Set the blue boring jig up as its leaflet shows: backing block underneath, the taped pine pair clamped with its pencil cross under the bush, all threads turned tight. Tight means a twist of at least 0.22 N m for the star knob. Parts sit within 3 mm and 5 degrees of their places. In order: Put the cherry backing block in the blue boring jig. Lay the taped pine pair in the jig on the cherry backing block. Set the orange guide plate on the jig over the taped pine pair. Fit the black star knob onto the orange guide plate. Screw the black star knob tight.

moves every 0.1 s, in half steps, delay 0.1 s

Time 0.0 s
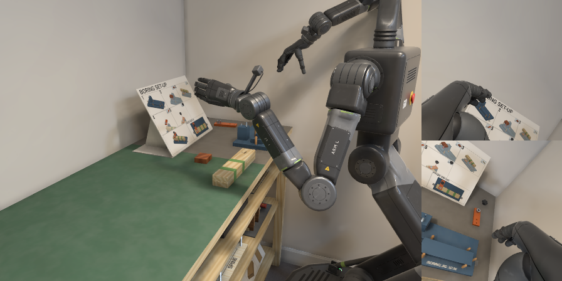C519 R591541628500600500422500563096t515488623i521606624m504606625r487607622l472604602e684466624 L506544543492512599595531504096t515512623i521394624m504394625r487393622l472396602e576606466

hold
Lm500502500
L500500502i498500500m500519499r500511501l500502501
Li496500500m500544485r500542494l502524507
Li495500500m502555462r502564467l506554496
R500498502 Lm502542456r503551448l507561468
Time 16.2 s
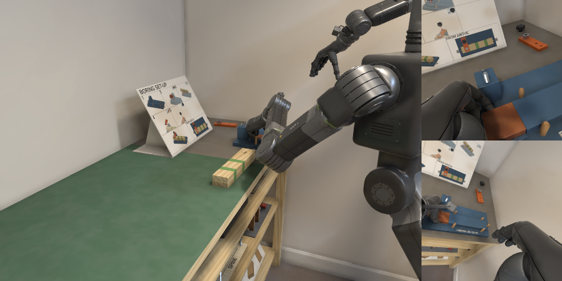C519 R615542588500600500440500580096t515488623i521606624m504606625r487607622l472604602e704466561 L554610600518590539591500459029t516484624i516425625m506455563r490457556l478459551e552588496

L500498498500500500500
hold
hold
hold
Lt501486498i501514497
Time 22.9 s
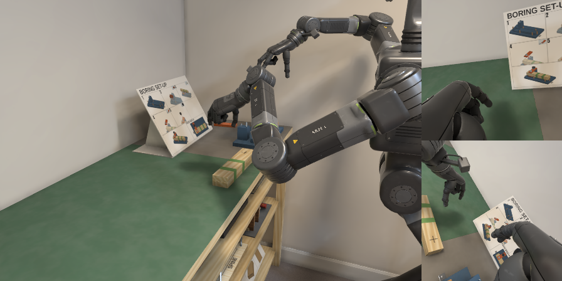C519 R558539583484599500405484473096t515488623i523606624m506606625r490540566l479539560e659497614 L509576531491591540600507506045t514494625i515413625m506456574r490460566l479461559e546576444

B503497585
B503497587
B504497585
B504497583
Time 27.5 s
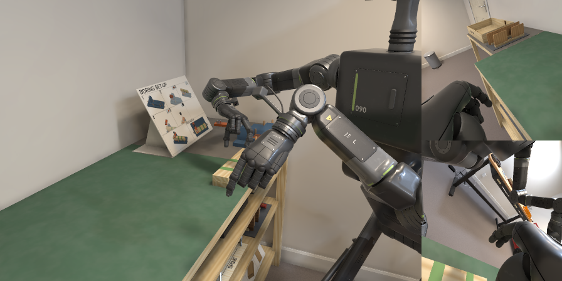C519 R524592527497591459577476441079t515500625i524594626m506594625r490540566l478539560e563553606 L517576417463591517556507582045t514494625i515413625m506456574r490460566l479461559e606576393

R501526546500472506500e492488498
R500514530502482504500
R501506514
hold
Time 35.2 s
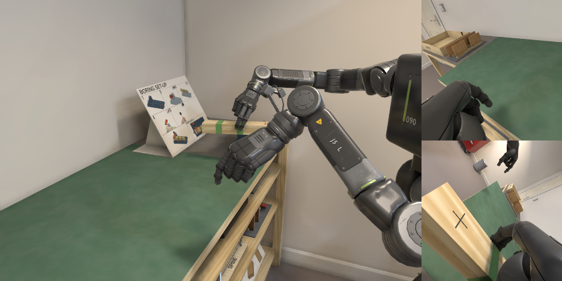C519 R530583557460591490478480405050t516513625i524578626m507579626r490543556l478542551e627547586 L514576428473591530584507554045t514494625i515413625m506456574r490460566l479461559e586576372

hold
hold
hold
hold
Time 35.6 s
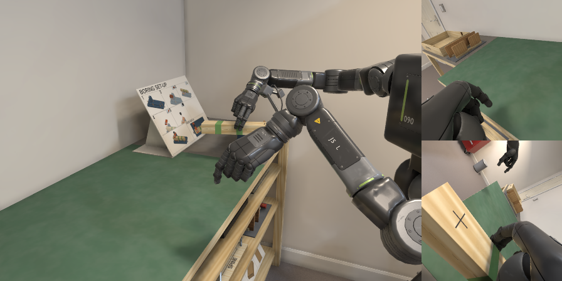C519 R529584557460591490478480405050t516513625i524578626m507579626r490543556l478542551e627547586 L514576428473591530584507554045t514494625i515413625m506456574r490460566l479461559e587576372

hold
R500492506500506500500
R499486514500514500500 L502498498
R498478530502528500500
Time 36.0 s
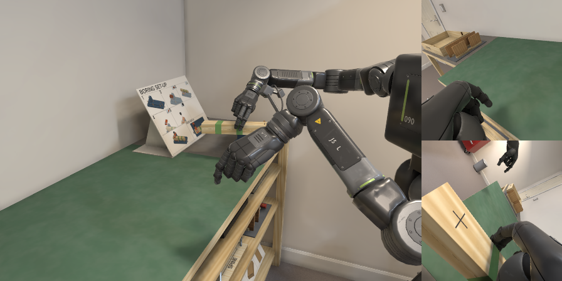C519 R529583558460591491476480405050t516513625i524578626m507579626r490543556l478542551e628548586 L514576428473591530584507554045t514494625i515413625m506456574r490460566l479461559e587576372

R501472546502540498500
R508466564502552498500
R517466577502560500500
R529470584502564500500
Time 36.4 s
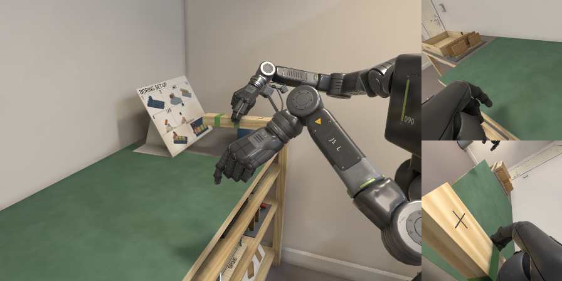C519 R530578569460592504448481417050t516513625i524578626m507579626r490543556l478542551e635555585 L514576428473591530584507554045t514494625i515413625m506456574r490460566l479461559e587576372

R541476586504564500500
R553484589504564498500e557532487
R561490589502564500500e557528485
R565500588502564500500
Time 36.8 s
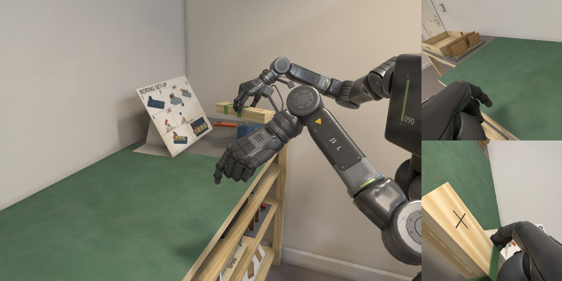C519 R539575588467592522417482448050t516513625i524578626m507579626r490543556l478542551e646562582 L514576428473591530584507554045t514494625i515413625m506456574r490460566l479461559e587576372

R567508586502564500500
R567518582502564500500
R565526580502562500500
R557536575502562500500
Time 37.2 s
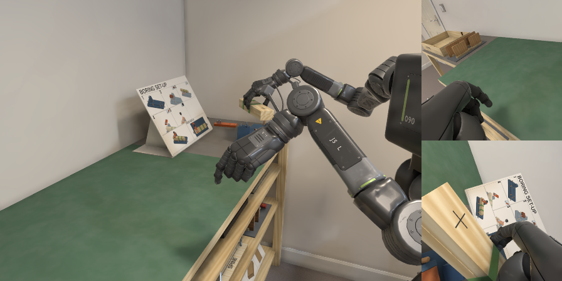C519 R553577607479591535402482490050t516513625i524578626m507579626r490543556l478542551e656569577 L514576428473591530584507554045t514494625i515413625m506456574r490460566l479461559e587576371

R548544571502562498500
R536552558500554500500
R525554545500544500500
R514552527502530500500
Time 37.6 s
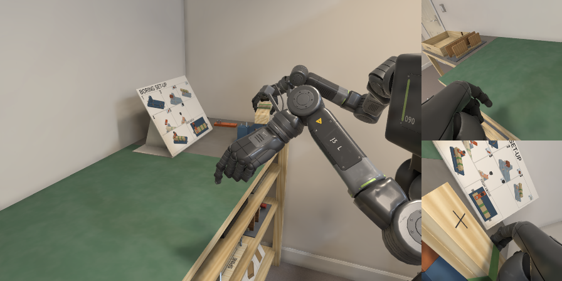C519 R563587621494591540406481529050t516513625i524578626m507579626r490543556l478542551e658574573 L514576428473591530584507554045t514494625i515413625m506456574r490460566l479461559e587576372

R507542514502516498500
R502530504
R500516498500502500500
R500506496
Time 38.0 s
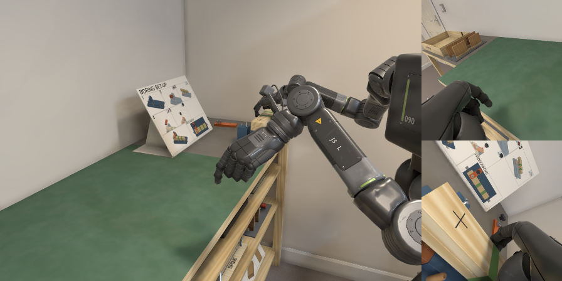C519 R565595624500591541410482539050t516513625i524578626m507579626r490543556l478542551e658577571 L514576428473591530584507554045t514494625i515413625m506456574r490460566l479461559e587576372

hold
hold
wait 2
R498494498
hold
